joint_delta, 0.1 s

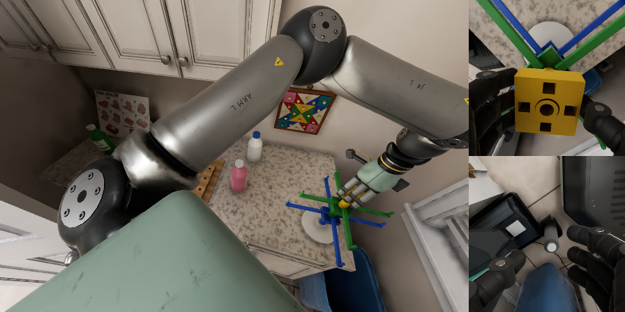R joints 12 30 -123 49 4 -18 27, 61 -327 558, -1 0 -100, 0 100 0, 40, tips 0 -30 145, 23 28 146, 0 28 146, -23 28 146. L joints 117 -6 -120 76 -66 34 -24, 553 -48 1209, -2 3 -100, 97 -25 -3, 52, tips 0 36 144, 23 -34 147, 0 -34 147, -23 -34 146. Torso joints 938. Base. Head 45 48. Camera 110 53 1663, 47 47 -74, 70 -71 0

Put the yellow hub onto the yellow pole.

R500500500501500500500501t500500500i500500500m500500500r500500500 L501500500500500500500486t500482496i500510498m500510498r500510498 B500500500 E500500
